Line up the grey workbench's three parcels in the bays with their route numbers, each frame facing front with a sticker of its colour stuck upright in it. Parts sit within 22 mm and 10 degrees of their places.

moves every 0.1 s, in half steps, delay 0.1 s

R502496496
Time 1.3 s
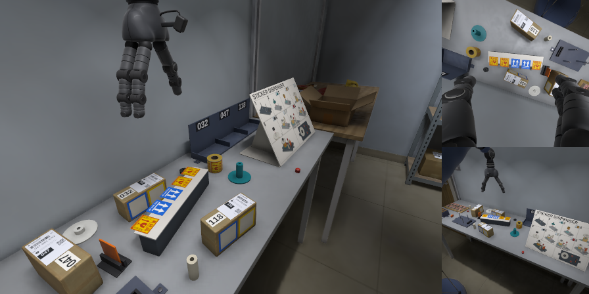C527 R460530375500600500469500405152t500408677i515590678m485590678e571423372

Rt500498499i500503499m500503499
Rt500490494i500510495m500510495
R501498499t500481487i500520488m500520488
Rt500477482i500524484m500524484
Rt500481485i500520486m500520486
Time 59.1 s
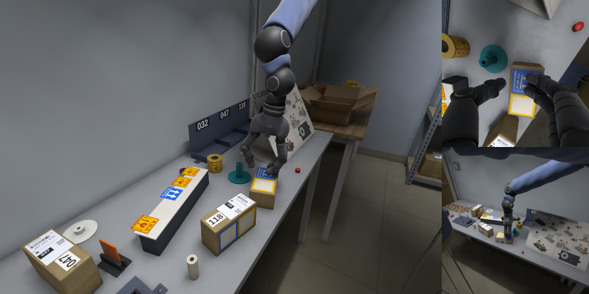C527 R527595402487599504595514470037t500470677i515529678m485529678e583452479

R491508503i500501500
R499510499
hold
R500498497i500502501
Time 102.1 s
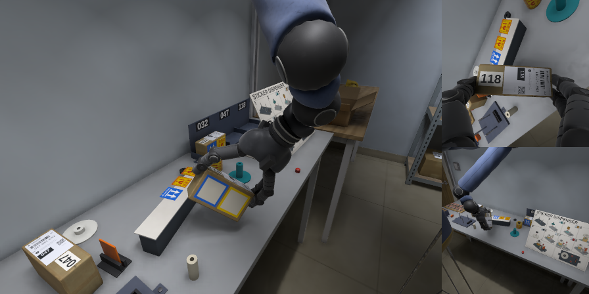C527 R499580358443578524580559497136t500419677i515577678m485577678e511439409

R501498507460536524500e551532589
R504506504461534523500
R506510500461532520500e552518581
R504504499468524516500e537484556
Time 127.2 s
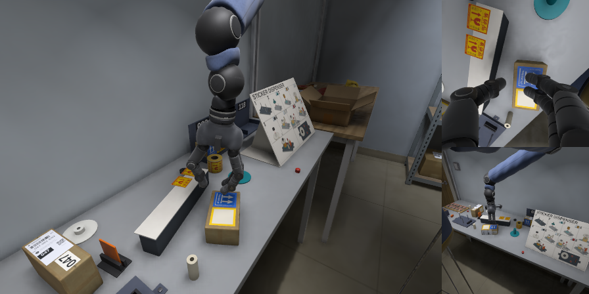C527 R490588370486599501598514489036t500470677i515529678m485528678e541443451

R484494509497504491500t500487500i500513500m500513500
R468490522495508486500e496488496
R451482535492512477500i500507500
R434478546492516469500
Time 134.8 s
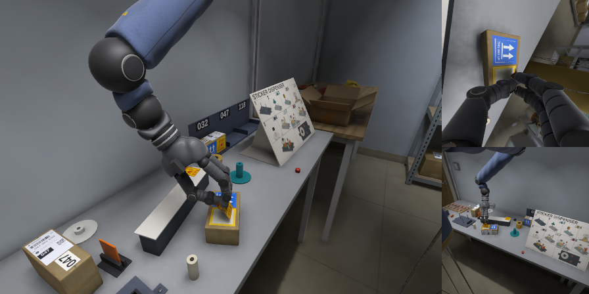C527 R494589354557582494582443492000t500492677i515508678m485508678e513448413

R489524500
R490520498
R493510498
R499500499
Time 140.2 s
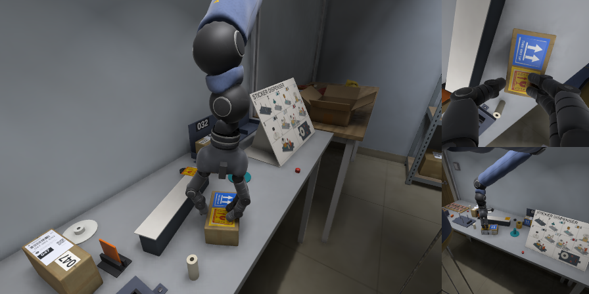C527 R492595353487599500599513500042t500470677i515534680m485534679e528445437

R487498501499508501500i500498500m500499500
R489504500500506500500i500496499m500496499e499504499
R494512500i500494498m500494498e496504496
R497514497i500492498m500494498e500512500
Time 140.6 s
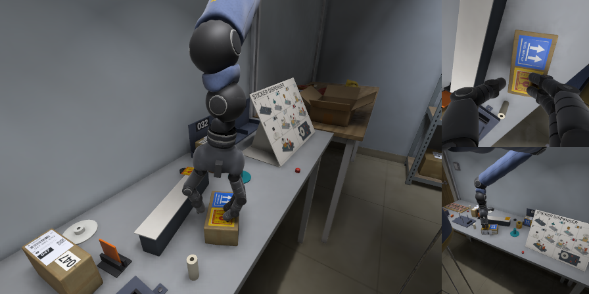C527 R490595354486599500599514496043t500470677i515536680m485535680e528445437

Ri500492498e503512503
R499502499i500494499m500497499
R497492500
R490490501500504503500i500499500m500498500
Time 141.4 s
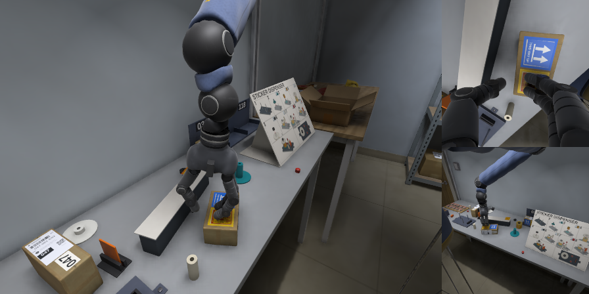C527 R486595354486599500599514493035t500470677i515527678m485528678e527445436

Rm500501501
R500496497i500502501
R501484499m500502501
R509468497501502501500
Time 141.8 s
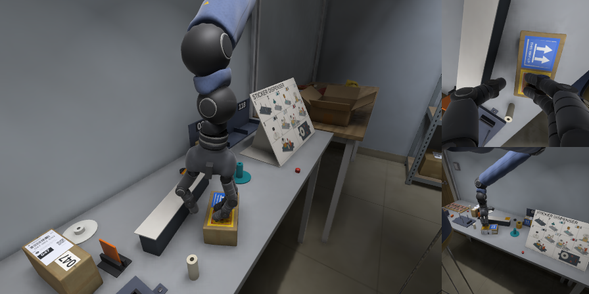C527 R485596354486599501599514493035t500470677i515528677m485528678e527446436

R518454496501504501500
R517462498500504500500e507476510
hold
Rm500499500
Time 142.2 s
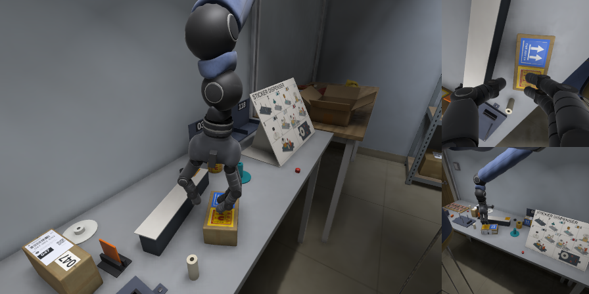C527 R488588354486599501598514490037t500470677i515529678m485529678e528441438

hold
Rt500498500i500502500m500501500
R506496497500504503500t500490500i500510500m500510500
R510492499500510506500t500481500i500518500m500519500
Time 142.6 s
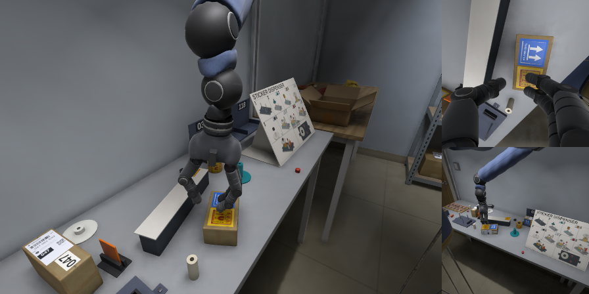C527 R488588354486599501599514490037t500470677i515529678m485529678e528441438

R520490501497518511500t500475500i500525500m500525500
R527488502497526517500t500473500i500528500m500528500
R532488502495534521500t500474500i500529500m500528500
R533488499492538524500t500473500i500528500m500526500
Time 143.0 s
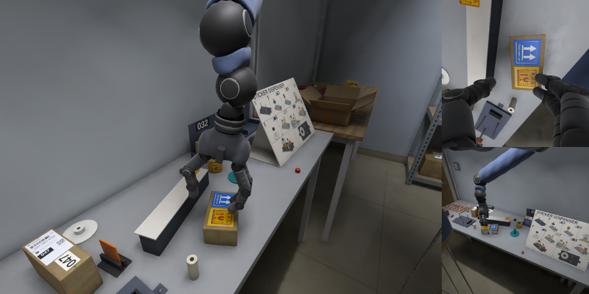C527 R491587355478598502595522477085t500445677i515553678m485553679e532442441

R534492498488538525500t500472499i500525500m500528499e533528532
R534494495488538525500t500476498i500518499
R534498495487538527500t500486498i500515498m500516498
R531498495485536528500t500494499m500507498
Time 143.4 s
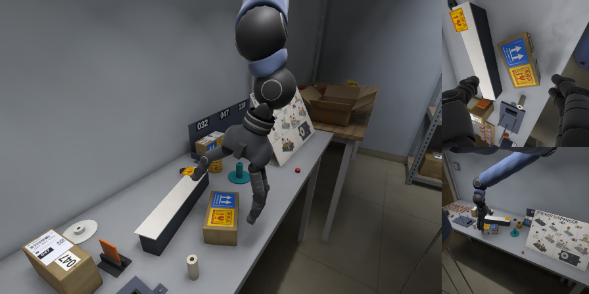C527 R498585355461592503579535449152t500411676i515585678m485586678e537448447

R531502495482534528500t500498499
R527504494482534528500e550562538
R523504495484528524500e554552537
R516502493488518517500e554540537
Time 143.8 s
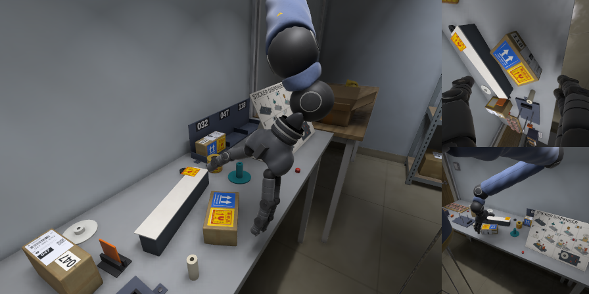C527 R504585355444583505553541426152t500405675i515594677m485593677e545461453

R511502495493512513500e547528535
R509500495491510511500e529504522
R509500492491510511500
R506498492491508511500e461452479
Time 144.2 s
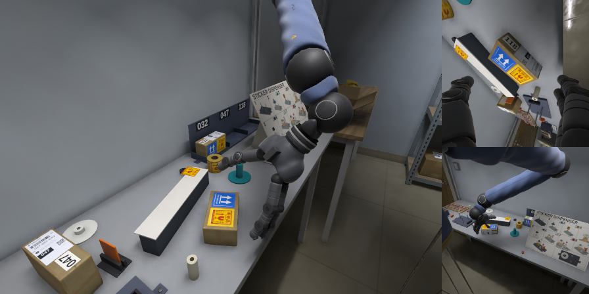C527 R507587355437577507539540417152t500405675i515594677m485593676e554469458

R505498490494506508500e447450467
R502498493496504507500e447456465
R503498497496504507500e453464465
R502498496494504506500e475492480
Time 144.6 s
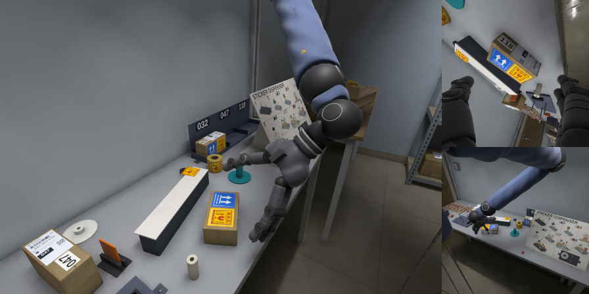C527 R508587354432573507532538413152t500405675i515594677m485593676e547463453

R500498486494502506500e510540499
R502498490494504508500e529566508
R504498507496506507500e528568504
R500498508497506508500e517556495
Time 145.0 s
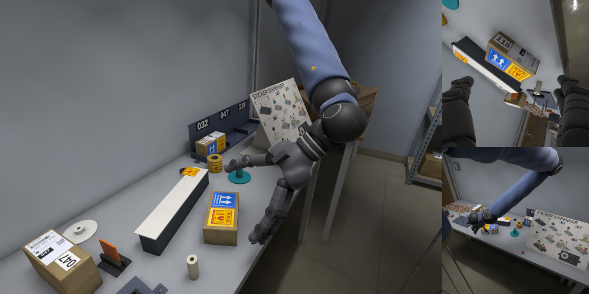C527 R509587353430571506528535411152t500405675i515594677m485593676e548470453

R497500500495506510500e506556483
R499500496495506510500e501552480
R501500499497506508500e503550480
R503502500497506508500e510550485
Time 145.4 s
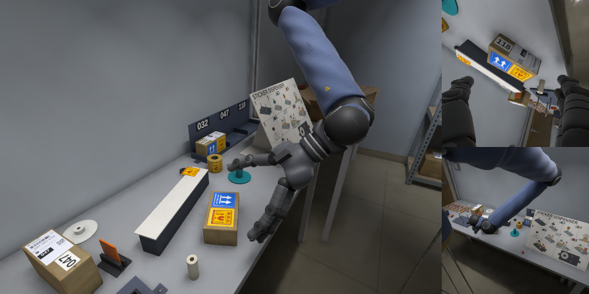C527 R509587354428569507523533409152t500405675i515594677m485593676e551482451

R503502500495506510500
R503502497494508511500e530560497
R506502492493508510500e575580518
R507502496493508510500e614590533
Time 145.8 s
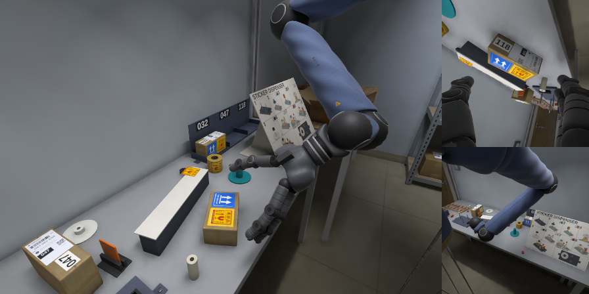C527 R510588355424565507517531406152t500405675i515594677m485593676e555493448

R507500504494506511500e615576531
R504500504494506511500e586554521
R503500500494506511500e565542510
R506504500490508515500e573548508
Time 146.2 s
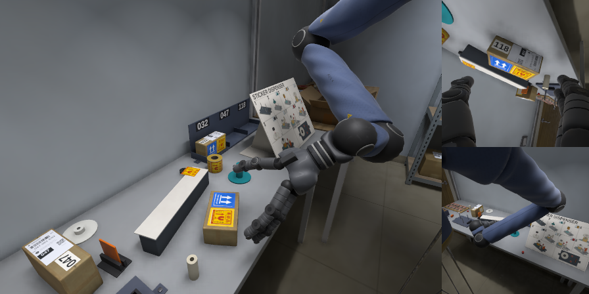C527 R511589355421561508511527404152t500405675i515594677m485593676e575510452

R510506502482514522500e593560505
R514508506478516526500e605562500
R514510509477516528500e606554501
R511510509477514528500e599546500
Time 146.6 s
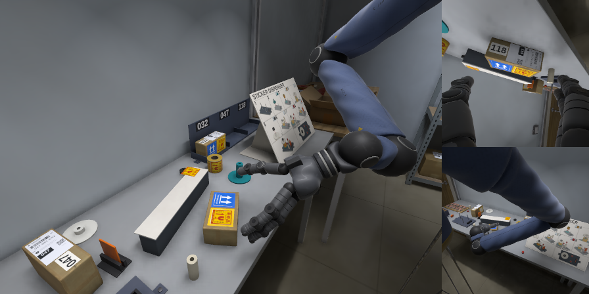C527 R512590357414551510498516401152t500405675i515594677m485593676e594523452

R508508509480510522500e572528501
R506504503487506515500e544512503
R501502499494502508500
hold
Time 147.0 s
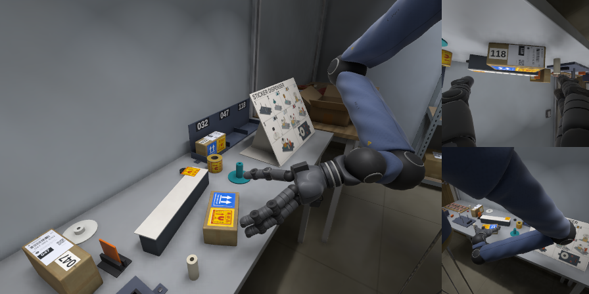C527 R514592359408539511489501401152t500405675i515594677m485593676e609531450

hold
R501496499
hold
hold
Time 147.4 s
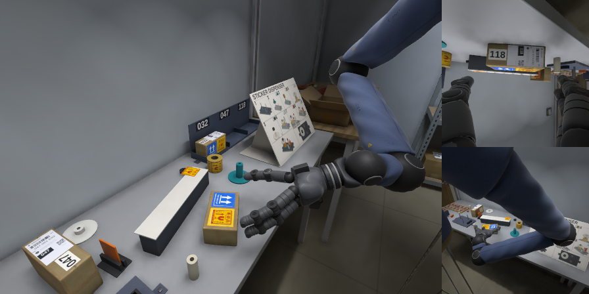C527 R514592359408537511489500401152t500405675i515594677m485593676e610531450

R496506498e513502505
R490520498e527508502
R486532500500498500500e540510501
R482542501e548514498
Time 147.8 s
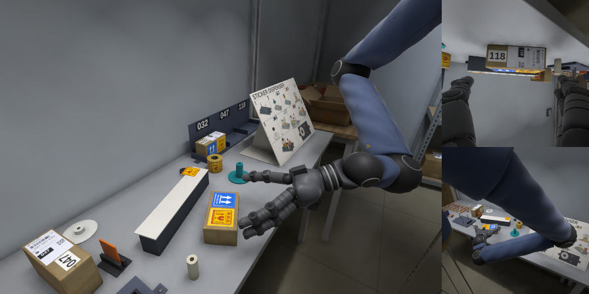C527 R513595359408537511489501401152t500405675i515594677m485593676e613532450

R480544502500498500500e547516494
R482536501e528510495
R482530501
R482526501
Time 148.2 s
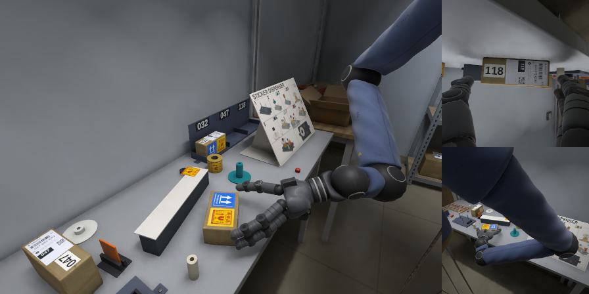C527 R508604359408537510490501401152t500405675i515594677m485593676e621536447

R489518500
hold
hold
hold
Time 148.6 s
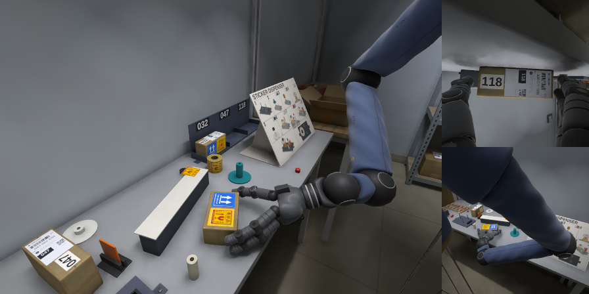C527 R505608360408537510490500401152t500405675i515594677m485593676e620537446

hold
R500498497t500508502i500492501m500497502
Rt500509502
Ri500495501m500496502
Rt500505500i500495500m500495500
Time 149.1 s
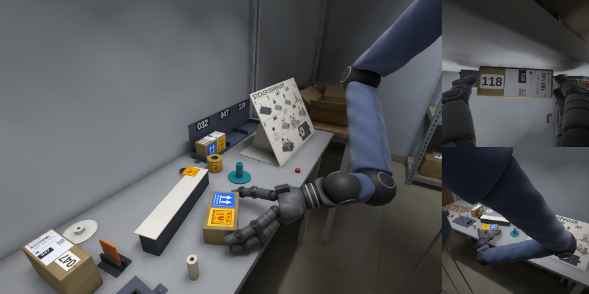C527 R505608360408537509490500401152t500411676i515588678m485592677e620537447

Rt500503500i500495500m500495500
Rt500503500m500496500
Rt500503500i500495500m500495500
Ri500495500m500495500
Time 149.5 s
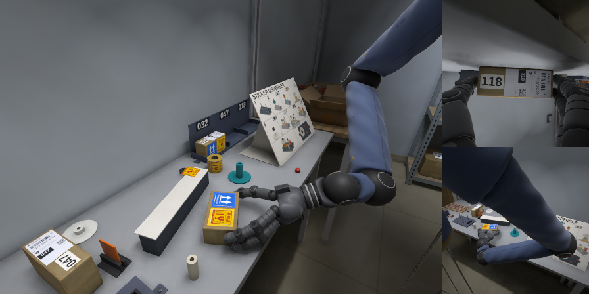C527 R505608360408537509490500401143t500417677i515581678m485584678e620537447

Rt500502500i500499500m500496500
Rt500498500i500501500m500496500
Rm500496500
Rt500500501i500498501m500501500
Rt500507501i500493501m500497501
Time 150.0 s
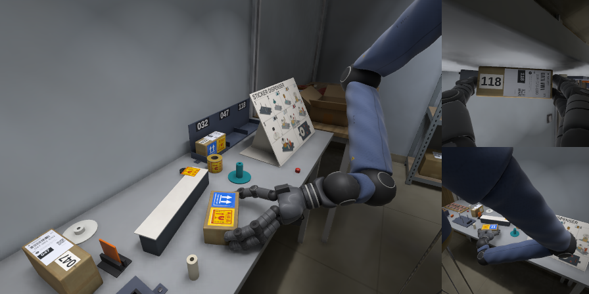C527 R505608360408537509490500401142t500416677i515581678m485580678e620537447

Rt500513503i500489502m500493502
Rt500515503i500488502m500489502
hold
Rt500514502i500487502m500489502
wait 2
R501478499
R500458500503498500500
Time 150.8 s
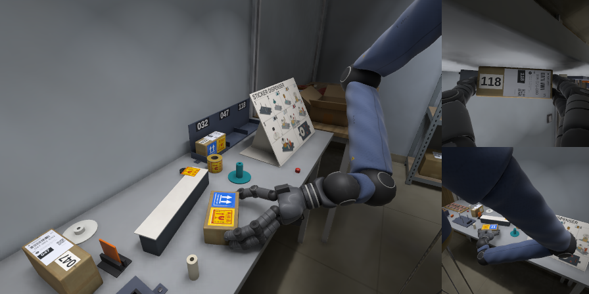C527 R505608360408537509490500401137t500419677i515578678m485579678e620537447

R495446510509496497500
R491442525517494495500e492460538
R486432543527492491500e489442552
R480420560536488488500e493422565
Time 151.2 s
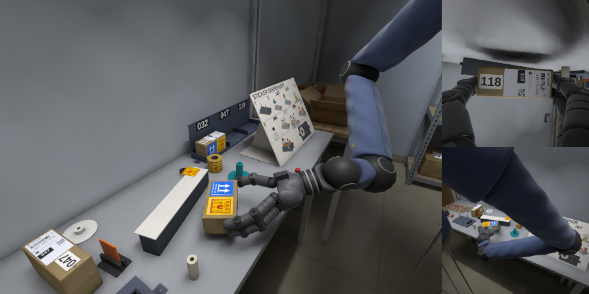C527 R504598363409539509493507401137t500419677i515579678m485579678e619532452

R477410569541484486500e497402575
R478408573544482483500e499390578
R480408572544480480500
R483412569542480480500
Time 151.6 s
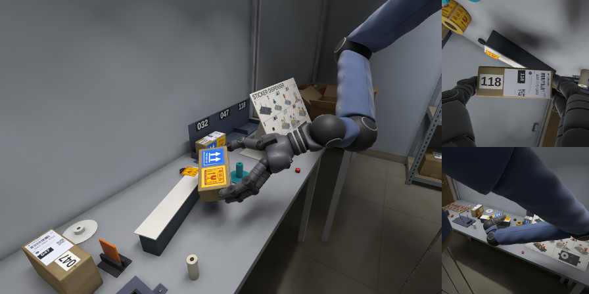C527 R500580378412547512507536407137t500419677i515579678m485579678e618513466

R486424560534482481500
R490440548526484484500
R493448542523486486500
R495452541523486486500
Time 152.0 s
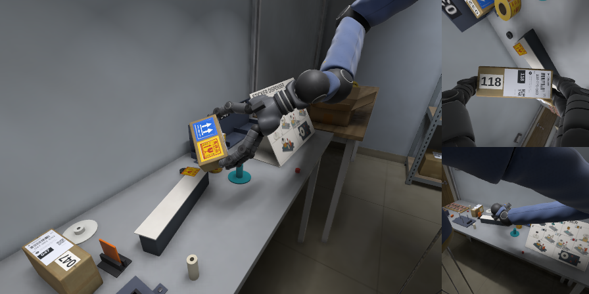C527 R496565392418556514525557422137t500419677i515579678m485579678e621489479

R496454540522486485500
R498458538519486485500
R498460538519486485500
R499460540520488484500
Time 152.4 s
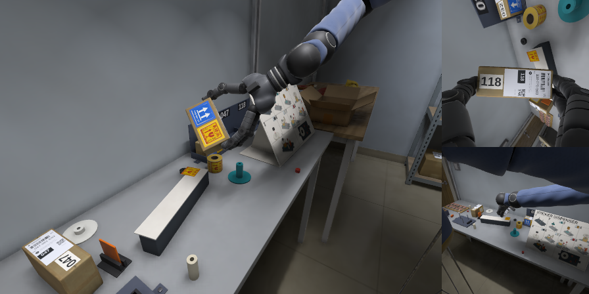C527 R495555402423561516539566436137t500419677i515579678m485579678e624473485

R497456544520486481500e487438512
R497454549522484479500e486438511
R497452552523482478500e486444508
R500448561525478474500e489442505
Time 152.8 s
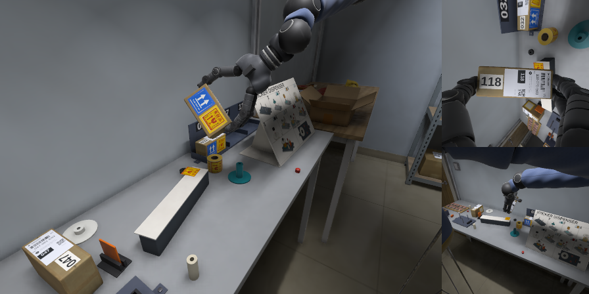C527 R495546412429568517554569452137t500419677i515579678m485579678e623460488

R501440576531474468500
R505438586534470463500
R507442589532468461500
R512448594529466461500
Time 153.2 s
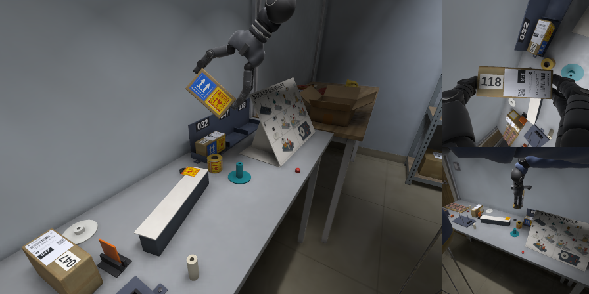C527 R496535429442579520576562480137t500419677i515579678m485579678e621448489

R517456594527464458500
R524468595524464458500e501464501
R528480600522462460500
R534494603519462460500
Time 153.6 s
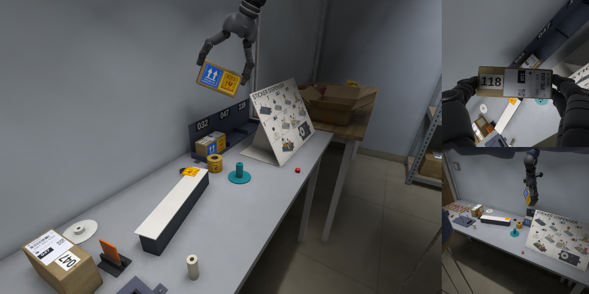C527 R500526451461589523592537514137t500419677i515579678m485579678e622439490

R541510604515462461500
R544524602512464466500
R548538598509468472500
R548550592508472479500e531494504
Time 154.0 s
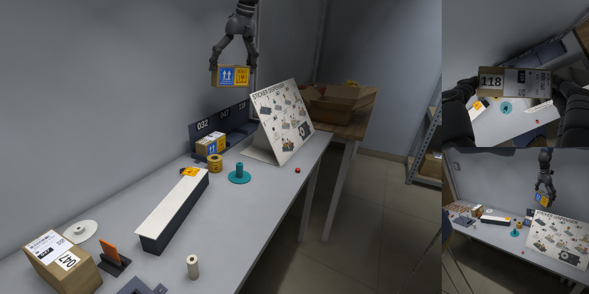C527 R509529474480595525589507544137t500419677i515579678m485579678e626438490

R549558586506474483500e537490504
R547564582506474489500
R547572579504478493500
R546578575501480499500
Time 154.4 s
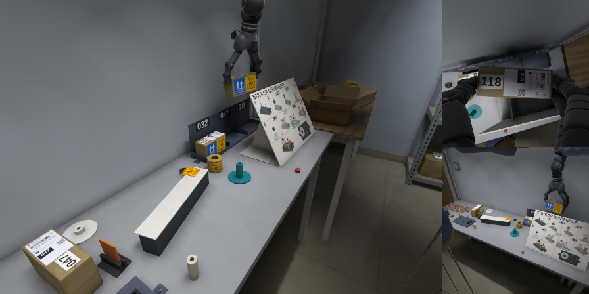C527 R520542494489596525578493562137t500419677i515579678m485579678e634438490

R545580573503480503500
R545584571503482506500
R541586566501484510500
R537586562501486513500
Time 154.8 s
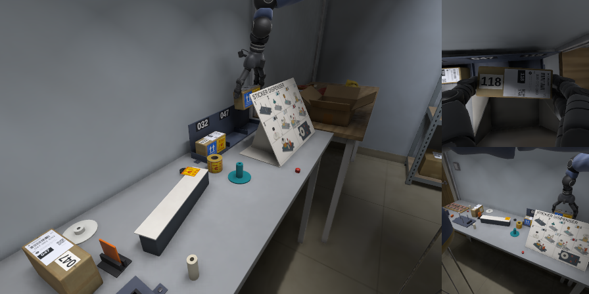C527 R530560511486596525568491573137t500419677i515579678m485579678e645442490

R535582558502486514500t500514503i500487503m500491502
R528566547502488514500
R519544532501492513500
R511524514501496510500
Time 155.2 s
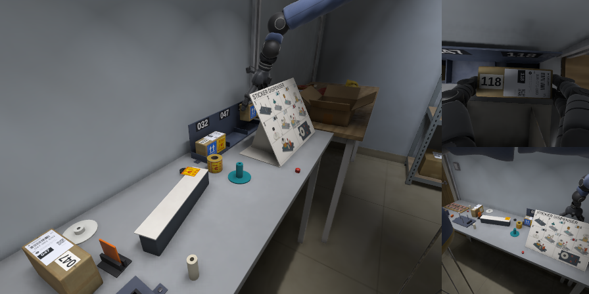C527 R538579525476594523560496580137t500419677i515579678m485579678e654445489

R506508503
hold
hold
hold
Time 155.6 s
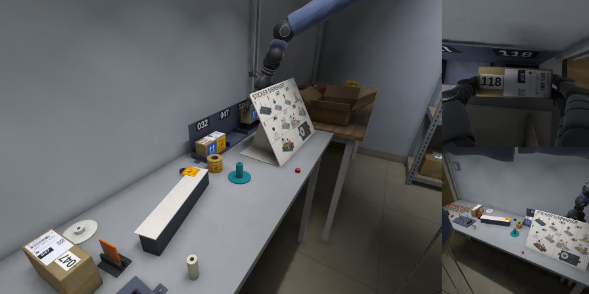C527 R539582527472593523559498581137t500419677i515579678m485579678e656446489

hold
R494506503
R486518508e465508503
R486524508e462508503
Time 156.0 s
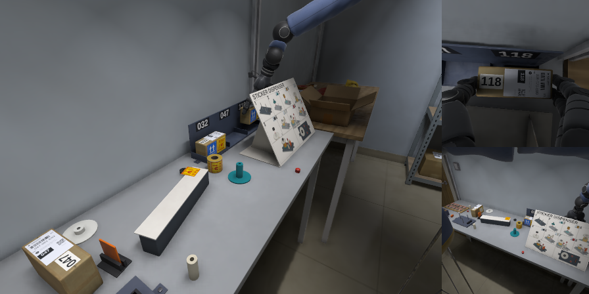C527 R538584528472593523559498581137t500419677i515579678m485579678e656446489

R487522507501502501500
R496524501
R500520500
R506518500
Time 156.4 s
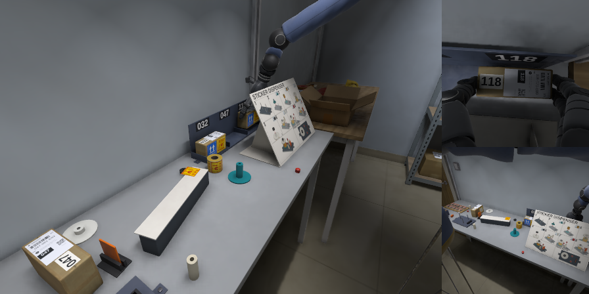C527 R536591530472593524560498580137t500419677i515579678m485579678e650448490

R506516500
R503514500
R501512499
R503506497
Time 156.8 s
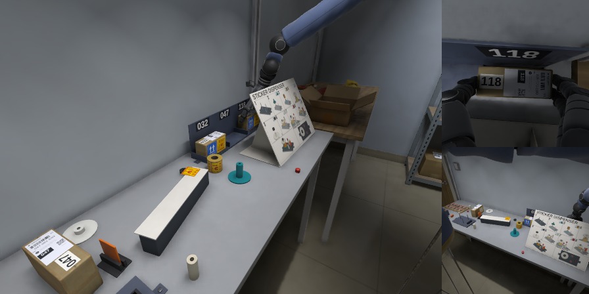C527 R536595530471593524559498580137t500419677i515579678m485579678e648449490

R503498497
hold
hold
Rt500507502i500493501m500495501
R500498497501498499500t500501500i500500501m500500501
